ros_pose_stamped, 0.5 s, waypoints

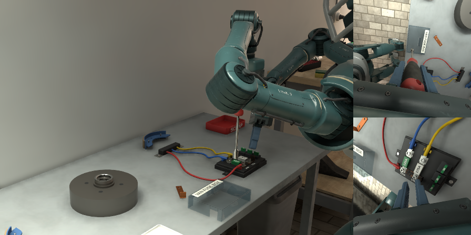R 377 -26 81, -6 43 -90, 55 -74 -39, 16. L 292 242 310, 0 0 -100, 99 -12 0, 34. Base. Camera -286 1294 652, 57 -76 -31, -80 -60 2
right_pose: {position: {x: 0.3768, y: -0.0265, z: 0.0806}, orientation: {x: -0.932, y: -0.287, z: -0.035, w: 0.219}}
right_gripper: {position: 0.0158}
left_pose: {position: {x: 0.2920, y: 0.2416, z: 0.3101}, orientation: {x: -0.750, y: -0.662, z: -0.001, w: 0.001}}
left_gripper: {position: 0.0336}
base: {forward: 0.0000, left: 0.0000, turn_left: 0.000}

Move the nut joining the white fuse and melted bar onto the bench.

right_pose: {position: {x: 0.3739, y: -0.0130, z: 0.0667}, orientation: {x: -1.000, y: -0.008, z: 0.000, w: 0.014}}
left_pose: {position: {x: 0.2910, y: 0.2439, z: 0.3111}, orientation: {x: -0.750, y: -0.662, z: -0.001, w: 0.002}}
left_gripper: {position: 0.0000}
base: {forward: 0.0000, left: 0.0003, turn_left: 0.000}
